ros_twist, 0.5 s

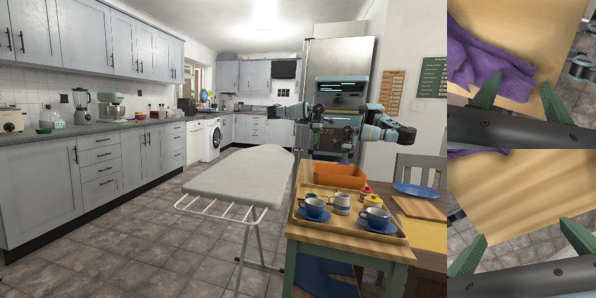R 437 -129 960, 1 1 -100, 99 -16 1, 110. L 330 66 820, 17 -1 -98, -98 3 -17, 59. Base. Camera 2060 -177 1207, -92 -34 -20, -35 94 3

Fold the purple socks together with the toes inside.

right_twist: {linear: {x: 0.000, y: 0.000, z: 0.000}, angular: {x: 0.00, y: 0.00, z: 0.00}}
right_gripper: {position: 0.110}
left_twist: {linear: {x: 0.010, y: 0.001, z: -0.005}, angular: {x: 0.00, y: 0.00, z: 0.00}}
left_gripper: {position: 0.039}
cmd_vel: {linear: {x: 0.000, y: 0.000}, angular: {z: 0.000}}
